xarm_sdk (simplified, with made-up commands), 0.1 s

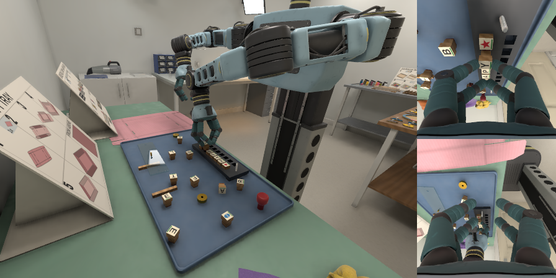R 306 -275 168, 0 34 -94, -100 0 0, 30, tips 19 -24 131, 19 23 131, -19 23 131, -19 -23 131. L 344 -32 68, -1 43 -90, -100 -3 0, 15, tips 18 13 131, 19 -17 131, -19 -6 128, -19 6 128. Base. Camera 671 471 374, -49 -75 -44, -85 52 6
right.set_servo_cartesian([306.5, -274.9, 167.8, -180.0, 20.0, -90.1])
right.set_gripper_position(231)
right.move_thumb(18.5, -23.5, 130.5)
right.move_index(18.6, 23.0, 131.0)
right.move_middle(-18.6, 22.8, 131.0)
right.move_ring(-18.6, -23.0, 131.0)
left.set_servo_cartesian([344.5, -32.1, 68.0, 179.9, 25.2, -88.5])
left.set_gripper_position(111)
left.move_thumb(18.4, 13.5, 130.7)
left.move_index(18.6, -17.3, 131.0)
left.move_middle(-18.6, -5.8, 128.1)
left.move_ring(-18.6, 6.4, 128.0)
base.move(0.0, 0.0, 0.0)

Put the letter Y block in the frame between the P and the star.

right.set_servo_cartesian([306.7, -274.7, 167.8, -180.0, 20.0, -90.1])
right.set_gripper_position(232)
right.move_thumb(18.5, -23.4, 130.5)
right.move_index(18.6, 23.5, 130.7)
right.move_middle(-18.6, 22.5, 131.1)
right.move_ring(-18.6, -23.3, 131.0)
left.set_servo_cartesian([345.0, -31.2, 67.5, 180.0, 25.1, -88.4])
left.set_gripper_position(0)
left.move_thumb(18.4, 3.7, 126.8)
left.move_index(18.6, -2.3, 126.0)
left.move_middle(-18.6, -0.3, 125.6)
left.move_ring(-18.6, 1.4, 126.0)
base.move(0.0, -0.1, 0.0)
